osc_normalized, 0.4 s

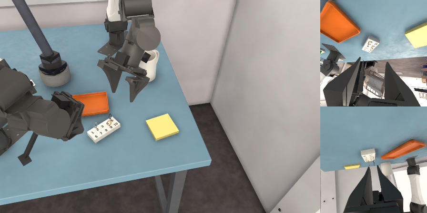R 259 -186 64, 13 76 -63, -98 20 4, 17. L 315 -42 102, -10 -61 -79, 100 -8 -6, 60. Camera 633 -491 622, -28 63 -72, 89 45 4

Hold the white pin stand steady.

[0.000, 0.000, 0.000, 0.000, 0.000, 0.000, 0.54, -0.048, -0.177, -0.222, -0.086, -0.077, -0.280, -0.60]
